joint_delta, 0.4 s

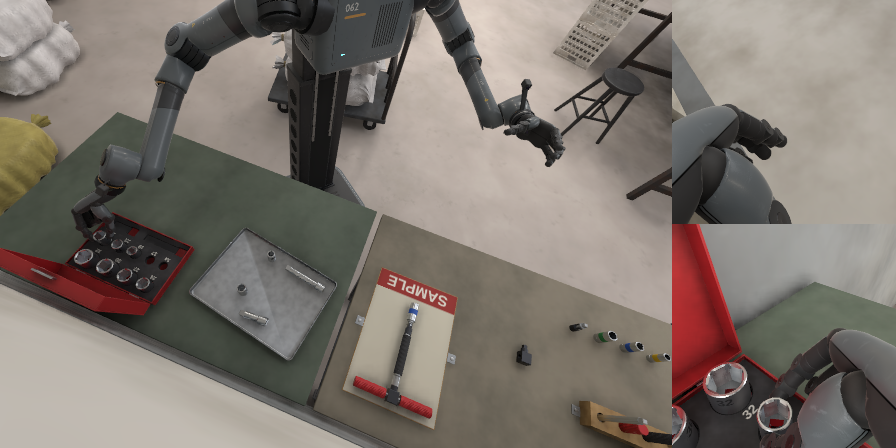R joints -42 44 23 79 14 -33 122, 169 -818 44, 54 -19 -82, -45 -89 -9, 14, tips 16 24 123, 25 64 125, 6 45 63, -14 43 57. L joints -6 50 -15 108 8 25 125, 559 232 342, 27 -95 17, -93 -31 -20, 96, tips 17 13 122, 29 -106 123, 6 -107 125, -18 -107 121. Torso joints 734. Base. Camera 767 -516 854, -37 32 -87, 49 87 11

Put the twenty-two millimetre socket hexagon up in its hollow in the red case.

R510495497488492506500486t502510498i499489497m500500500r500499500 L500500500500500501500500 B500500500
